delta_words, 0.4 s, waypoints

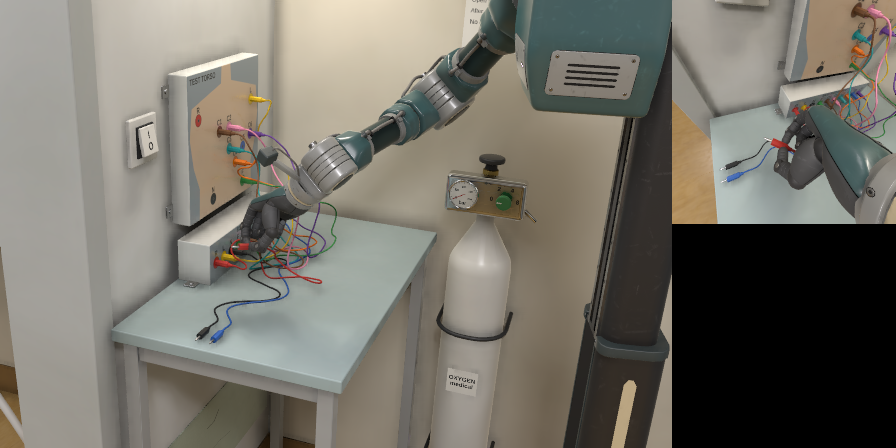R -130 530 1237, -37 89 -26, -49 5 87, 0, tips 18 35 106, 19 55 108, 7 45 62, -10 43 56, -22 42 51. Base. Camera 656, 2 36 93, 100 -4 0

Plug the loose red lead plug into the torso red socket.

R right 15 up 44 away 70 tipnear 3 cw 25 tipleft 1 close 1t502511495i503489493m500500500r500500500l500500500
